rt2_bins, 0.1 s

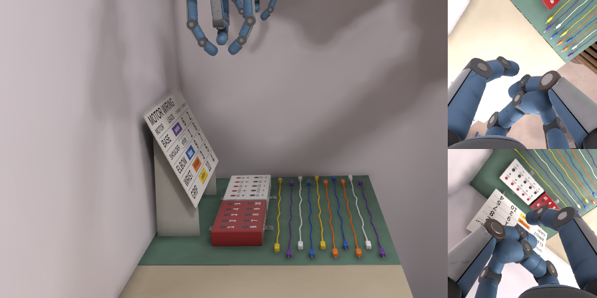R 649 -198 539, 0 1 -100, 0 100 1, 0, tips 0 15 155, 20 0 179, 0 -24 113, -20 0 179. L 683 327 498, 0 1 -100, 0 -100 -1, 0, tips 0 -14 157, 20 0 179, 0 24 113, -20 0 179. Base. Camera 524 1546 600, 13 -96 -25, -99 -12 -6

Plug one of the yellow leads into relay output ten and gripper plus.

0 128 131 128 127 128 128 255 128 127 129 128 128 128 128 128 128 128 128 128 128 131 127 127 128 128 254 128 128 128 128 128 128 128 128 128 128 128 128 128 143 128
